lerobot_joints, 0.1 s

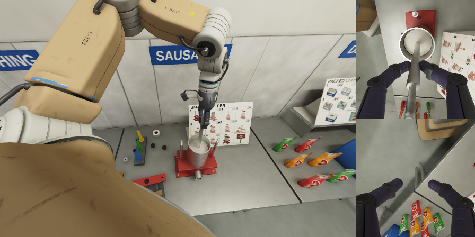R joints 142 46 -122 132 -72 30 90, 292 -301 401, 0 0 -100, 17 99 0, 40, tips 0 -29 146, 0 28 146. L joints 127 21 -123 100 -63 36 33, 385 189 378, -8 -8 -99, 69 72 -11, 9, tips 0 12 145, 0 -13 146. Torso joints 658. Base. Head 40 45. Camera 78 52 730, 53 46 -71, 65 -76 0
{"right_j1.pos": 142.0, "right_j2.pos": 45.9, "right_j3.pos": -122.5, "right_j4.pos": 132.2, "right_j5.pos": -72.5, "right_j6.pos": 30.0, "right_j7.pos": 90.4, "right_grip.pos": 32, "right_thumb_x.pos": 0.0, "right_thumb_y.pos": -28.7, "right_thumb_z.pos": 145.6, "right_index_x.pos": 0.0, "right_index_y.pos": 27.6, "right_index_z.pos": 146.4, "left_j1.pos": 126.9, "left_j2.pos": 20.8, "left_j3.pos": -122.8, "left_j4.pos": 99.5, "left_j5.pos": -62.5, "left_j6.pos": 36.1, "left_j7.pos": 33.3, "left_grip.pos": 7, "left_thumb_x.pos": 0.0, "left_thumb_y.pos": 12.3, "left_thumb_z.pos": 145.2, "left_index_x.pos": 0.0, "left_index_y.pos": -13.2, "left_index_z.pos": 146.1, "t1.pos": 658.4, "forward.pos": 0.0, "left.pos": 0.0, "turn_left.pos": 0.0, "pan.pos": 40.5, "tilt.pos": 45.1}

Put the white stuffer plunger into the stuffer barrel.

{"right_j1.pos": 142.1, "right_j2.pos": 45.9, "right_j3.pos": -122.5, "right_j4.pos": 132.2, "right_j5.pos": -72.5, "right_j6.pos": 30.0, "right_j7.pos": 90.5, "right_grip.pos": 32, "right_thumb_x.pos": 0.0, "right_thumb_y.pos": -29.0, "right_thumb_z.pos": 145.6, "right_index_x.pos": 0.0, "right_index_y.pos": 28.0, "right_index_z.pos": 146.4, "left_j1.pos": 122.0, "left_j2.pos": 20.5, "left_j3.pos": -122.8, "left_j4.pos": 103.2, "left_j5.pos": -60.5, "left_j6.pos": 27.9, "left_j7.pos": 37.0, "left_grip.pos": 0, "left_thumb_x.pos": 0.0, "left_thumb_y.pos": -11.1, "left_thumb_z.pos": 132.6, "left_index_x.pos": 0.0, "left_index_y.pos": 22.7, "left_index_z.pos": 124.2, "t1.pos": 658.4, "forward.pos": 0.0, "left.pos": 0.1, "turn_left.pos": 0.0, "pan.pos": 40.4, "tilt.pos": 45.1}
